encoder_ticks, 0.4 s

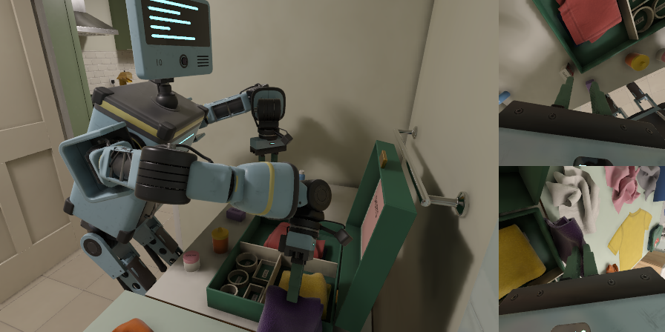R joints 135 41 -123 83 -98 98 49, 558 -426 935, -11 -58 -80, -15 -79 59, 7. L joints 135 14 -94 96 -73 89 27, 453 3 1024, 0 0 -100, -82 -58 0, 31. Torso joints 398. Base. Camera 554 -882 1389, -17 92 -36, 98 18 0
3581,2515,652,2992,929,3168,2601,7,3589,2206,984,3145,1220,3060,2355,31,398,0,0,2048

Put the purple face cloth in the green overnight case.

3541,2430,663,2960,939,3192,2654,4,3589,2206,984,3146,1220,3059,2355,31,398,0,0,2048
